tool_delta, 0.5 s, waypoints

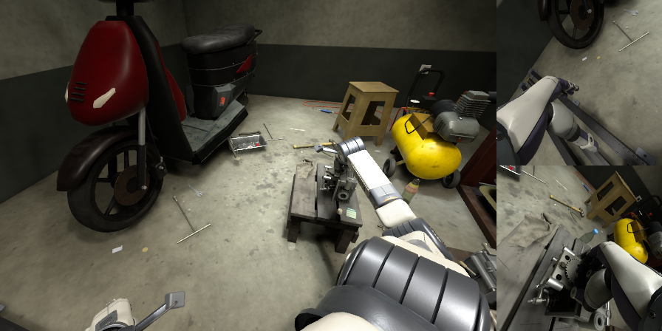R 375 547 693, 7 100 6, 37 -8 93, 0, tips 18 34 106, 19 55 107, 7 43 71, -10 40 63, -21 39 57. L -238 540 144, 0 100 0, 69 0 -72, 96, tips 15 12 123, 21 -106 124, 4 -106 125, -13 -107 122, -28 -104 102. Base. Camera 887, 0 59 81, 100 0 0

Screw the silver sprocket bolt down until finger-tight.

R501497500501500605501t500503499i500496498m500501495r500501496l500502497 L500500500 B500500500
